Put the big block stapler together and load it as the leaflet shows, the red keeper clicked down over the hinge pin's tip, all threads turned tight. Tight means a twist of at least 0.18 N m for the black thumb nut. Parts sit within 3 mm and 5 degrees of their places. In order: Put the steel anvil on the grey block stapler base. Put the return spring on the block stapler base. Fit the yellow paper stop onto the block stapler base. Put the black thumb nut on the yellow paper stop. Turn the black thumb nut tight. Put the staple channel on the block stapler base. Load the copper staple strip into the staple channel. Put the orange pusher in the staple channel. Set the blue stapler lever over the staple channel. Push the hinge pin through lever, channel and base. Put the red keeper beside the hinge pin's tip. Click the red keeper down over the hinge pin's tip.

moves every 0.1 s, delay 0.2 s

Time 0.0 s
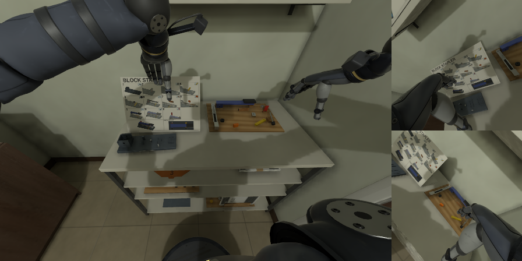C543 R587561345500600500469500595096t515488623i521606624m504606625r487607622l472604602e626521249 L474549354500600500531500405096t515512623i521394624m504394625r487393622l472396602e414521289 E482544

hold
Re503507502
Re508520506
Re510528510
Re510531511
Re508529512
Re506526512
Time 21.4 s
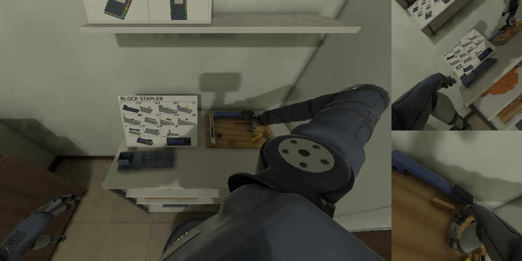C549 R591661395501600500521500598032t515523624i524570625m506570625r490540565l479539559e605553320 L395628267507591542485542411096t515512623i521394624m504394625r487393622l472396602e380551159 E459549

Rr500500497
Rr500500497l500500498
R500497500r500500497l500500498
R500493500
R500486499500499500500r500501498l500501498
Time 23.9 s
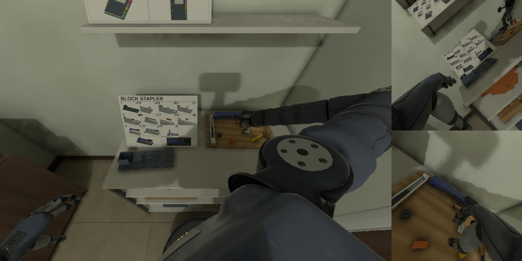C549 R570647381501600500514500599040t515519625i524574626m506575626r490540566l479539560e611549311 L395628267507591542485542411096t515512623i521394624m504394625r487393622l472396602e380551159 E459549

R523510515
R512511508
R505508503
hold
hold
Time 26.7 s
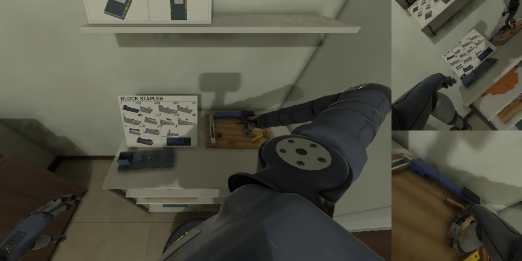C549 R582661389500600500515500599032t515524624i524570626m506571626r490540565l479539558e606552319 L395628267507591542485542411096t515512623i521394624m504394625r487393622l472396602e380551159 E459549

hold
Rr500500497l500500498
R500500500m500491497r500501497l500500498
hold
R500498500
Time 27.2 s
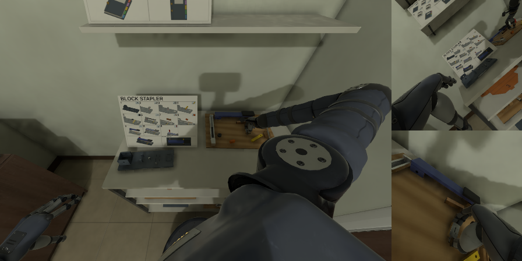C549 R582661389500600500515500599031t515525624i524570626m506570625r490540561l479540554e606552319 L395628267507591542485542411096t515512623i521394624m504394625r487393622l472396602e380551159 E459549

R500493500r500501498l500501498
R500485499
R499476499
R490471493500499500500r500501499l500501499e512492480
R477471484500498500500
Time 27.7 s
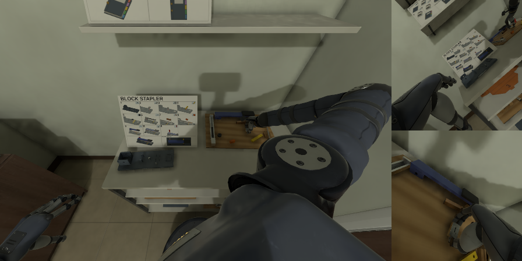C549 R583659389500600500515500599031t515525624i524570625m506570625r490541557l479540552e607551317 L395628266507591542485542411096t515512623i521394624m504394625r487393622l472396602e380551159 E459549

R465477476500498500500
R458489471499497500500
R454497469
R453500469500498500500
R453500469500497500500
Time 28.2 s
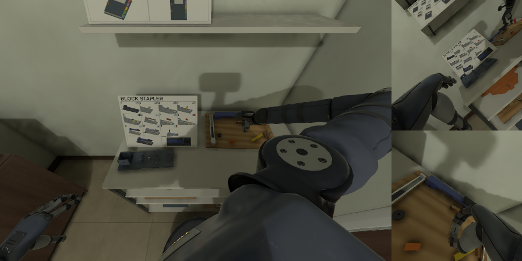C549 R569646380500600500512500599031t515525624i524570625m506570625r490542556l478541551e611548310 L395628267507591542485542411096t515512623i521394624m504394625r487393622l472396602e379551160 E459549

R454500468500497500500
R454500468499497500500
R454500468499497500500
R453501469
R452501471500498500500
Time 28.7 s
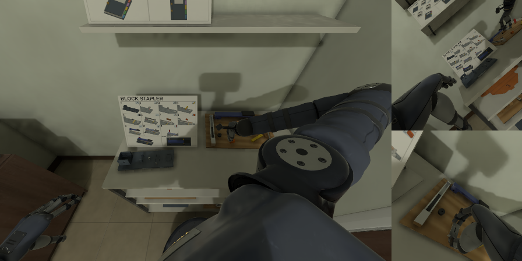C549 R544645363500600500507500600031t515525624i524570625m506570625r490542556l478541551e606551318 L395628267507591542485542411096t515512623i521394624m504394625r487393622l472396602e379551159 E459549

R451500474500497500500e461516539
R449500478500497500500e453517539
R446499485500497500500e445515538
R445501489499497500500e442514533
R444500492e441514527
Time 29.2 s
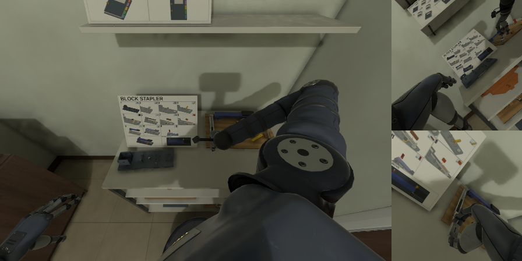C549 R518645348500600501502499600031t515525624i524570625m506570625r490542556l478541551e587559338 L395628267507591542485542411096t515512623i521394624m504394625r487393622l472396602e379551159 E459549

R444499493500498500500e441513521
R445499493500497500500e442511515
R444499494500497500500e443510510
R445501494500497500500e445508506
R446503494e447509501
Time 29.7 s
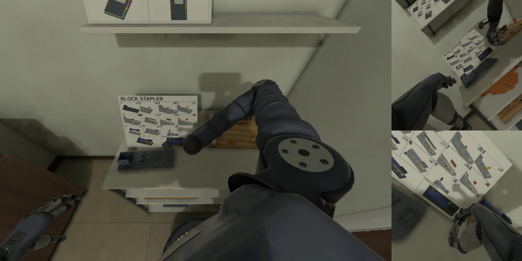C549 R491646344500600500498500600031t515525624i524570625m506570625r490542556l478541551e555567351 L395628266507591542485542411096t515512623i521394624m504394625r487393622l472396602e380551159 E459549

R454509494500498501500e455511497
R468518495500498501500
R483520498500498500500
R494516500
R499510500
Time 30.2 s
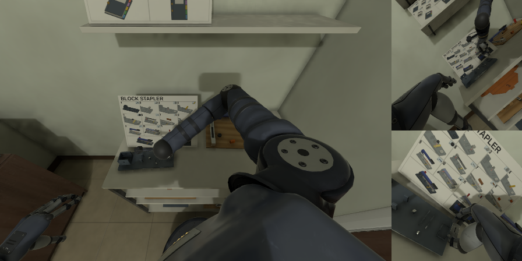C549 R463650341500600500494500600031t515525624i524570625m506570625r490542556l478541551e530572352 L395628267507591542485542411096t515512623i521394624m504394625r487393622l472396602e380551159 E459549

hold
hold
hold
hold
hold
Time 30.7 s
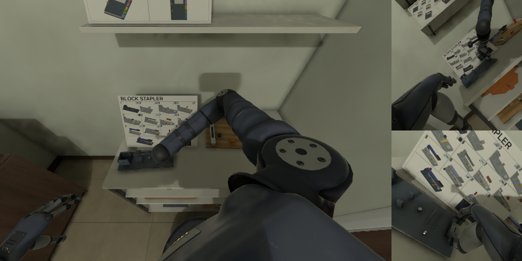C549 R461655340500600500493500600031t515525624i524570625m506570625r490542556l478541551e528575351 L395628267507591542485542411096t515512623i521394624m504394625r487393622l472396602e380551159 E459549

R502501500502500506500
R503502500504501511500
R504503499505501513500
R503503499505501512500e511505499
R502503499503500507500
R501503500
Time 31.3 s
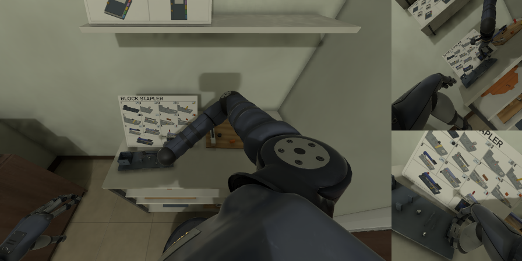C549 R461656341488599505494495600031t515525624i524570625m506570625r490542556l478541551e533578350 L395628267507591542485542411096t515512623i521394624m504394625r487393622l472396602e380551159 E459549

R501502499
R502501498
R501500499498500496500
R499501500497500491500
R497502501496500487500
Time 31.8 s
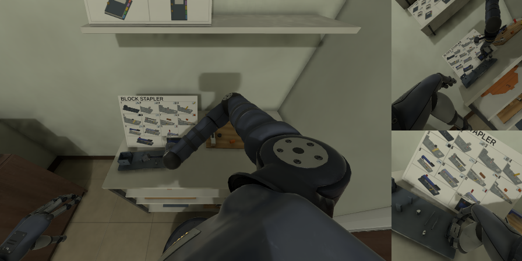C549 R462657340482598507495491599031t515525624i524570625m506570625r490542556l478541551e534579350 L395628267507591542485542411096t515512623i521394624m504394625r487393622l472396602e380551159 E459549

R496503501495500486500
R497502501496500491500
hold
hold
R500501500500500500500
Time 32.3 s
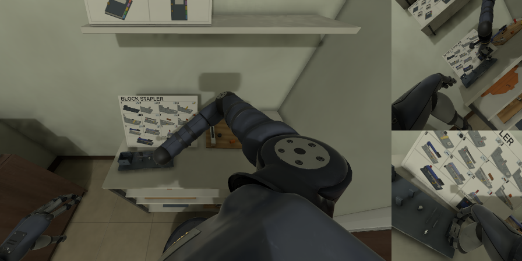C549 R461658341501600501494499600030t515525624i524570625m506570625r490542556l478541551e528577350 L395628267507591542485542411096t515512623i521394624m504394625r487393622l472396602e380551159 E459549

Ri498488497m500492498r499501499
hold
hold
Rt500510498i500494499m500496499
Rt500499500i501500500m500499500r501500500
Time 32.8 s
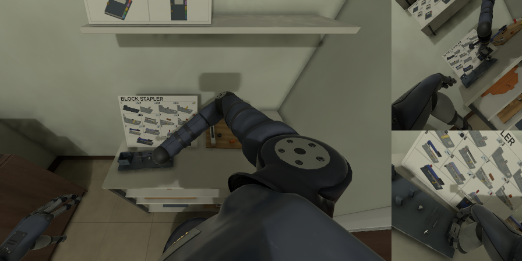C549 R461658341501600501494500600030t515525624i524570625m506570625r490543556l478542551e527577350 L395628267507591542485542411096t515512623i521394624m504394625r487393622l472396602e380551160 E459549

Rt500499500i500502500m500502500
Rt500498500i500503500m500503500
Rt500497500i500504500m500504500
Rt500497500i500504500m500504501
Rm500502500
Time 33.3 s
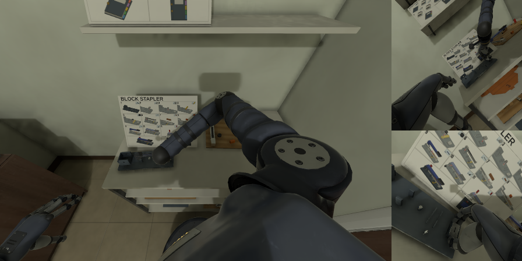C549 R461658341501600500494500600034t515522624i524572626m507571624r491543556l478542551e527577350 L395628267507591542485542411096t515512623i521394624m504394625r487393622l472396602e380551159 E459549

Rt500498500r499498504l501498502
Rr499499503l500498505
Rm500500501r500498507l500499504
R500498500t500499500r500499505l500499506
R500494500r500500504
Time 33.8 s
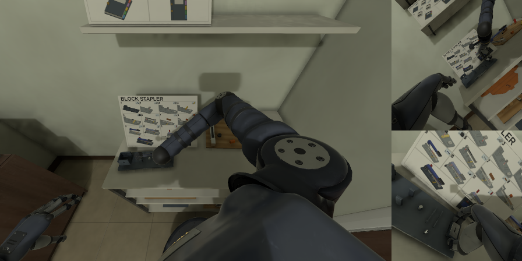C549 R461658340501600500494500600042t515519624i524576626m507575625r490541558l479540553e527578350 L395628267507591542485542411096t515512623i521394624m504394625r487393622l472396602e380551159 E459549

R505490501500501500500r500500502
R513487503500502500500r500500502l501500502e511489505
R525486506500503500500r500500502
R538489509500505500500
R548492511500506500500r500500501
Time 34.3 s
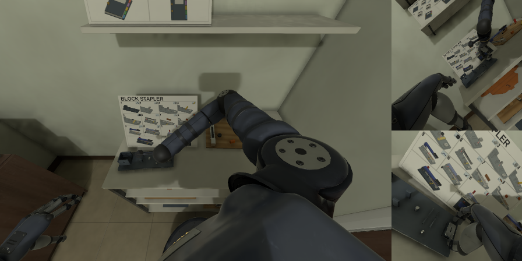C549 R464654341501600500495500600043t515518624i524576626m507575626r490540564l479539559e530575351 L395628267507591542485542411096t515512623i521394624m504394625r487393622l472396602e380551159 E459549

R553494512500506500500e549486500
R554494513500507500500
R553494513500507500500
R553494513500507499500
R553493514500507499500
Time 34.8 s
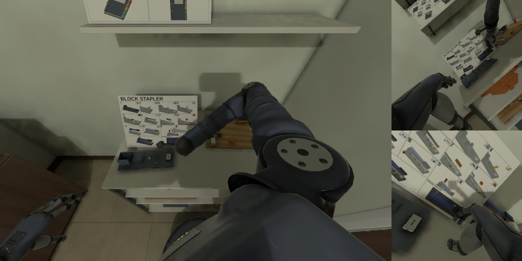C549 R488650347500600500506500600043t515518624i524576626m507575626r490540566l479539560e553568351 L395628267507591542485542411096t515512623i521394624m504394625r487393622l472396602e379551159 E459549

R552491517500507500500
R550489521500507500500
R548486524500506500500
R546484527500506500500
R544482529500507500500
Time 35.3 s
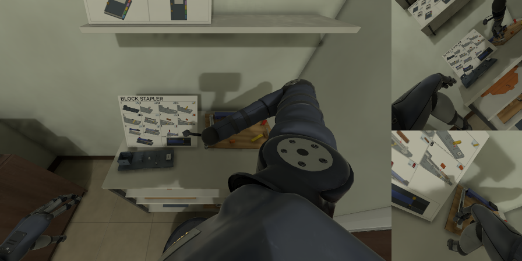C549 R516645356501600500519500598043t515518624i524576626m507575626r490540566l479539560e582561341 L395628267507591542485542411096t515512623i521394624m504394625r487393622l472396602e379551159 E459549

R543482529500507500500
R543483530500507500500
R544485530500507500500e522494471
R545489530500507500500e519497475
R546495530501507500500e514498481
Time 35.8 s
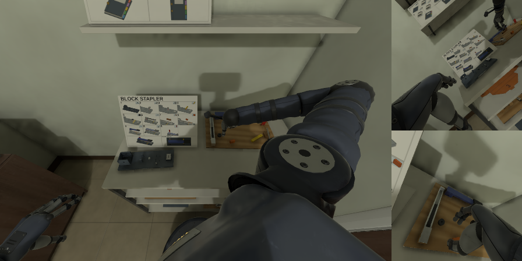C549 R540636371500600500530500595043t515518624i524576626m507575626r490540566l479539560e602553324 L395628267507591542485542411096t515512623i521394624m504394625r487393622l472396602e380551159 E459549

R546501530501507500500e509498487
R546507530500507500500e505499493
R546511529500507500500e502500498
R545513528500507500500e499500503
R545514528501506500500e497501506
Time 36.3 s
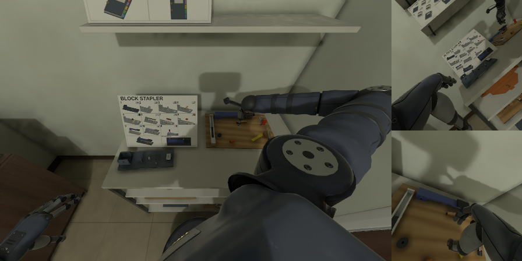C549 R562634385500600500541500591043t515518624i524576626m507575626r490540566l479539560e608551315 L395627267507591542485542411096t515512623i521394624m504394625r487393622l472396602e380551159 E459549

R545514529501505499500e495502509
R545514529501504499500e492502511
R545513529e490502514
R545514528500501500500e487503516
R544514528e483506520
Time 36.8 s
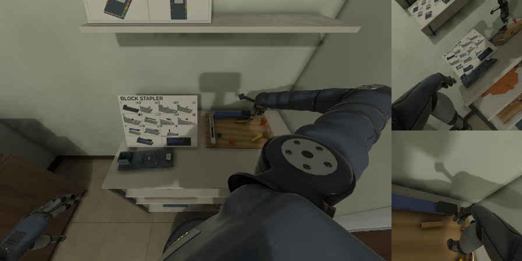C549 R589642402500600500552500586043t515518624i524576626m507575626r490540566l479539560e606552318 L395627267507591542485542411096t515512623i521394624m504394625r487393622l472396602e380551159 E459549

R539514525
R532513521
R522511515
R511509508
R504507502
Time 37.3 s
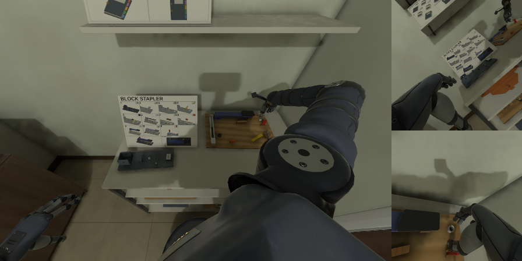C549 R611650416499600499552501585043t515518624i524576626m507575626r490540566l479539560e597556329 L395628266507591542485542411096t515512623i521394624m504394625r487393622l472396602e379551159 E459549

R501504500
hold
hold
hold
hold
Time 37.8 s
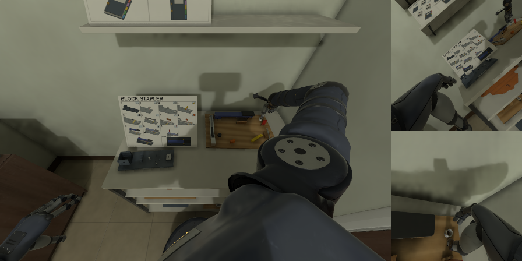C549 R614653418500600500552500585043t515518624i524576626m507575626r490540566l479539560e594558332 L395628267507591542485542411096t515512623i521394624m504394625r487393622l472396602e380551159 E459549

R499505499t500501500i500499500m500499500
R499510498501500500500t500507499i499496499m500496499r500500499l500500499
R499508498t500503500i500496500m500496500r500499500l500501500
R499504500t500504499m500497499r500500499
R500506500t501511498i500494499m500494498r500500498l500500498
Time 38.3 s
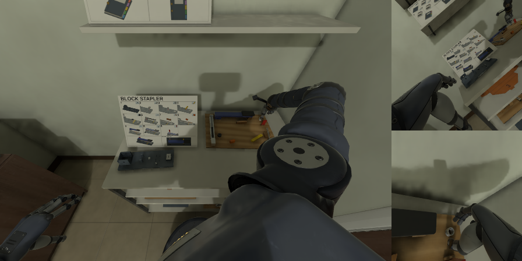C549 R614655418500600500552500585037t515521624i524574625m507573625r490540566l479539559e593559333 L395628267507591542485542411096t515512623i521394624m504394625r487393622l472396602e380551159 E459549

R500510500t500501500i500499500m500499500r500501500l500499500
R500510500t500506499i499496499m500496499r500500499l500500499
R500508500t499495501i500501500m500502501r500500502l500500501
R501504500i500501500m500502501
R500502500
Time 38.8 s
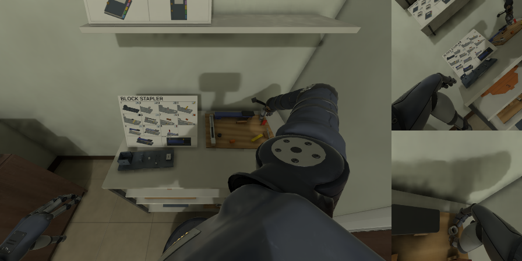C549 R614659418500600500552500585025t515528623i523569625m507568624r490540565l479539559e591561335 L395628267507591542485542411096t515512623i521394624m504394625r487393622l472396602e380551159 E459549

hold
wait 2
Rt500504500i500497500m500495500
hold
Ri500496501m500495500
Rt500503501i500497501m500495500
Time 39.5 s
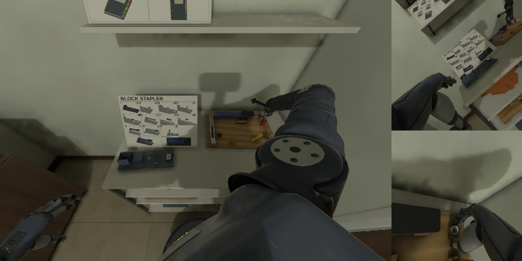C549 R614660418500600500552500585028t515525624i524569625m507568625r490540566l478539559e590562335 L395628267507591542485542411096t515512623i521394624m504394625r487393622l472396602e380551159 E459549

Rt500503500i500495500m500495500
Rt500504500i500493500m500495500
Rt500505500i500494500m500495500
Ri500494500m500494500
Rt500502499i500498499m500498499
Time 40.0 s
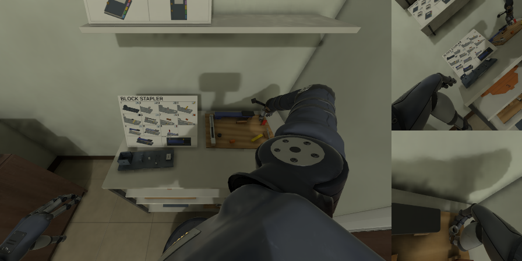C549 R614660418500600500552500585017t515530624i524562626m507561626r490540566l478539559e590562335 L395628267507591542485542411096t515512623i521394624m504394625r487393622l472396602e380551159 E459549

Rt501507498i499496499m499497498r500500498l500500499
Rt501512496i499496498m499496497r500500497l501500497
Rt501513496i499495498
Ri499493498m500494498r500500497l501501497
Rr500500497
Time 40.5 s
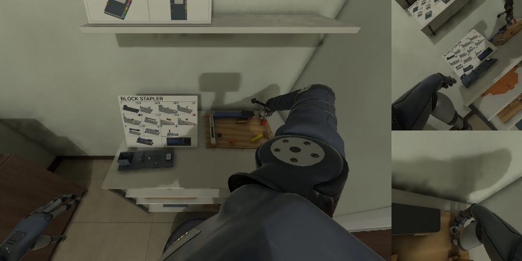C549 R614660418500600500552500585014t515531624i524560626m506559625r490540564l479539558e590562335 L395628267507591542485542411096t515512623i521394624m504394625r487393622l472396602e380551159 E459549

Rt501511497r500500497l500500498
Rr500500497l500500498
hold
R500498500r500501497l500501498
R500493500
R497487496
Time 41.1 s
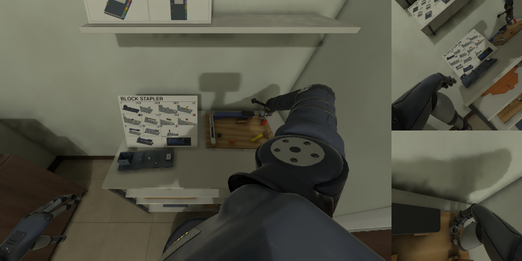C549 R614660418500600500552500585013t515531624i524560626m506559626r491540560l479540554e590562335 L395628267507591542485542411096t515512623i521394624m504394625r487393622l472396602e380551159 E459549

R492481489r499501498l500501498
R483477481
R475476472
R468477466499499500500r500502499
R464479464499499500500
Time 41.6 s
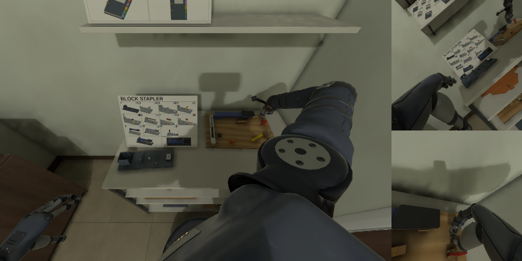C549 R610653413500600500552500585013t515531624i524560626m506559626r490542556l478541551e598555328 L395628266507591542485542411096t515512623i521394624m504394625r487393622l472396602e380551159 E459549

R461484464500499500500
R457489466500498500500
R454495469
R452500473498498501500
R450503475
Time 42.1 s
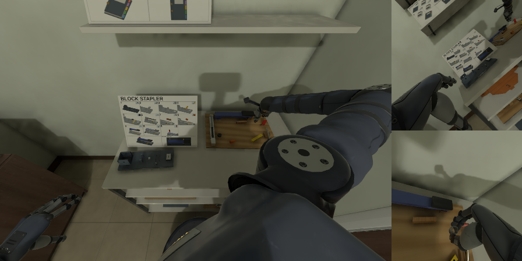C549 R591643395501600502551498586013t515531624i524560626m506559626r490543556l478542551e609550314 L395628267507591542485542411096t515512623i521394624m504394625r487393622l472396602e379551159 E459549

R449505476499499500500
R449505476
R450505476499498500500
R450505477
R450505477
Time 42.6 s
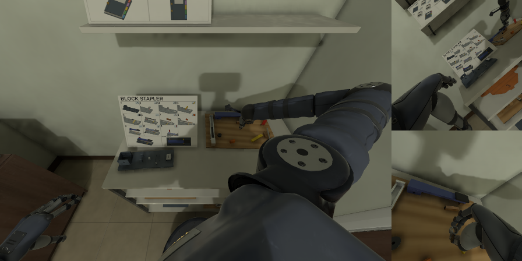C549 R564644382501600501549499587013t515531624i524560626m506559626r490543556l478542551e606551319 L395628267507591542485542411096t515512623i521394624m504394625r487393622l472396602e380551159 E459549

R450504477500499500500
R450504477500498500500
R450505477e466513530
R450505476499499500500e459512531
R449504477
